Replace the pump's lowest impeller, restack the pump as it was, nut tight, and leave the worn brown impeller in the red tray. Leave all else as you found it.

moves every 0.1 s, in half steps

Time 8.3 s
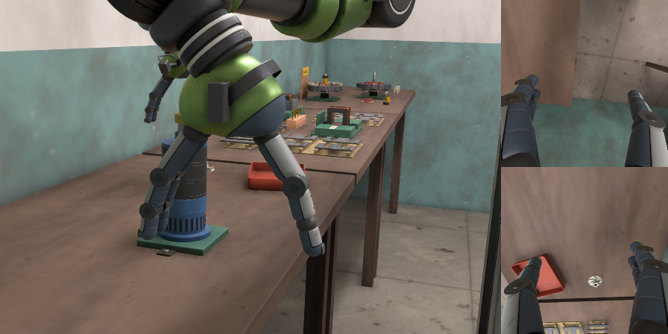C513 R465547574500600500404500528126t500425646i512574647m488574647e530465588 L498543378500600500596500472126t500575645i512426647m488426647e538485448

R504498501 L502498502
B499504500
B496513500
L502498498 B493525500
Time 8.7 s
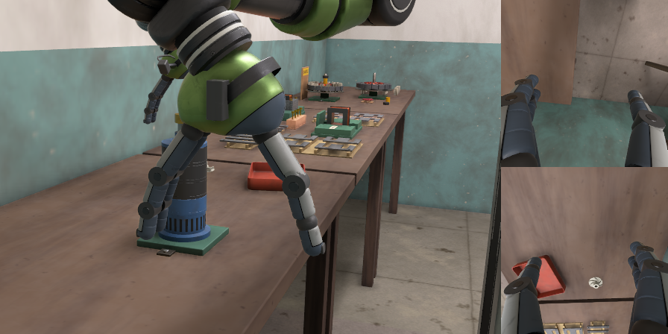C513 R465548571500600500404500528126t500425646i512574647m488574647e530465586 L498542375500600500596500472126t500575645i512426647m488426647e538485445

R505496495 L504502493 B490536499
B488544499
B487549500
B487549500
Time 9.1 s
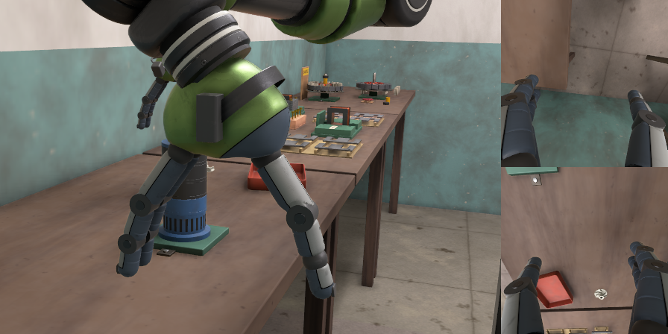C513 R465547554500600500404500528126t500425646i512574647m488574647e530465568 L498543357500600500596500472126t500575645i512426647m488426647e538485427

B488544500
B490536499
B493525500
B496513500
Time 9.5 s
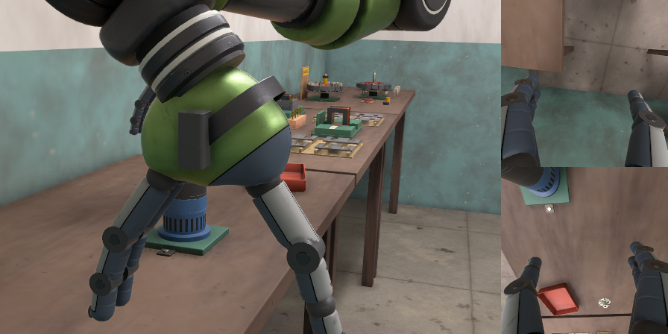C513 R464547536500600501404500528126t500425646i512574647m488574647e530465551 L497543339500600500596500472126t500575645i512426647m488426647e537485411

hold
hold
hold
hold
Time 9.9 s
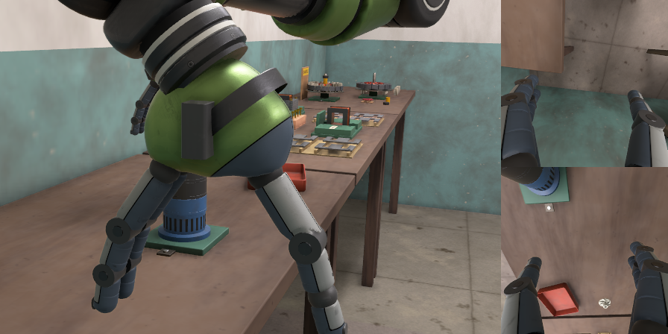C513 R464548537500600500404500528126t500425646i512574647m488574647e530465551 L497542341500600500596500472126t500575645i512426647m488426647e538485410

hold
hold
hold
hold
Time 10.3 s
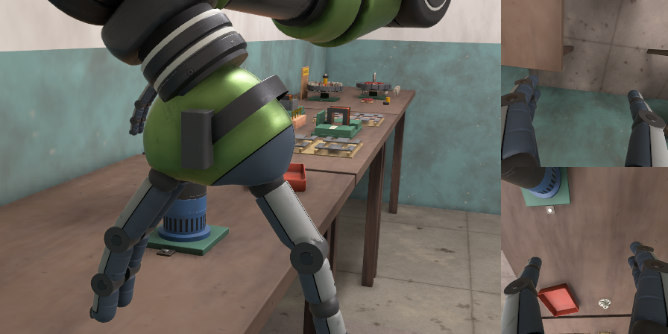C513 R464547536500600500404500528126t500425646i512574647m488574647e530465550 L497543339500600500596500472126t500575645i512426647m488426647e537485409

hold
hold
hold
hold
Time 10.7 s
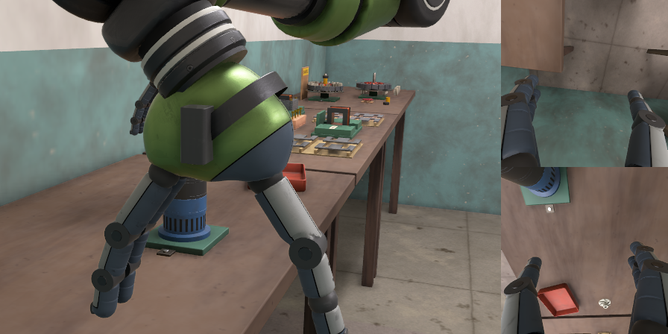C513 R464547536500600500404500528126t500425646i512574647m488574647e530465550 L497543340500600500596500472126t500575645i512426647m488426647e537485410

Rt500501500i500499500m500499500 L502500502t500499500i500501500m500501500
R504500499500496502500t500509500i500491500m500491500 L502506513501498504500t500491500i500509500m500509500
R504504499499490504500t500512500i500488500m500488500 L501514529504498509500t500488500i500512500m500512500
R505512495500478508500t500511500i500489500m500489500 L499530555509494518500t500489500i500511500m500511500
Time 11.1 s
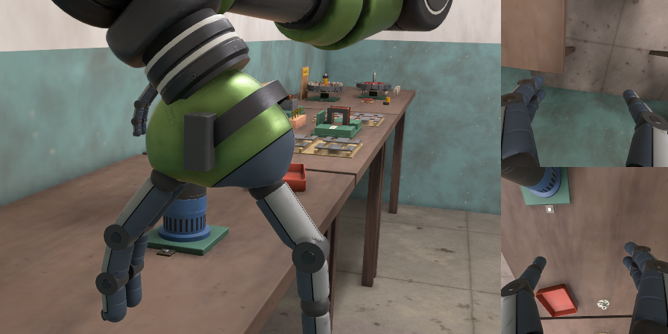C513 R464548536499600500403499525112t500435646i512564647m488564647e530465550 L497544342498600501596503473113t500566646i512436647m488436647e538486410

R506518491502468511500t500510499i500490499m500490499 L497544579513492527500t500493502i500505501m500505501
R505522487502460513500t500511500i500489500m500489500 L495552601518488534500t500498500i500502500m500502500
R505522485502454513500t500511500i500489500m500489500 L495554617521486539500t500492501i500506501m500506501
R507522485502452513500t500512500i500488500m500488500 L496548627523482539500t500480501i500515501m500515501
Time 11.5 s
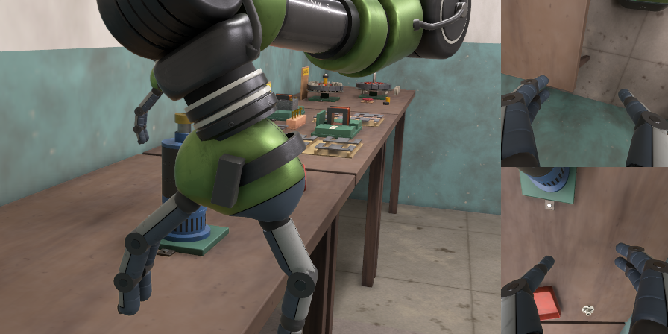C513 R464552534493600500400493504088t500447646i512552647m488552647e532468548 L495552357480598509596522480101t500559647i512441647m488441647e546493419

R507520485502450513500t500511500i500489500m500489500 L497542632523482539500t500499500i500501500m500501500
R507518487502450513500t500511500i500489500m500489500 L498534636525480538500t500506499i500496499m500496499
R508516489502450511500t500506500i500494500m500494500 L500528636528478534500t500512498
R508512491502450511500t500508499i500494499m500494499 L499522638531478530500
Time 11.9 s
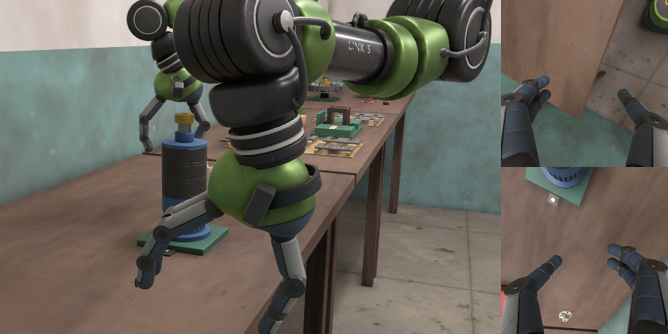C513 R465555532487599498404487477066t500458646i512541647m488541647e536472545 L494558378460590518591542495102t500560646i512441647m488441647e557500432

R509510494502450509500t500503500i500497500m500497500 L499518638531476528500
R509504496502450509500t500504500i500497500m500497500 L501514639534476525500
R511502498502450509500t500516498i500487499m500487499 L503512639537476521500
R513496498502450509500t500502500i500497500m500497500 L503510639539476518500
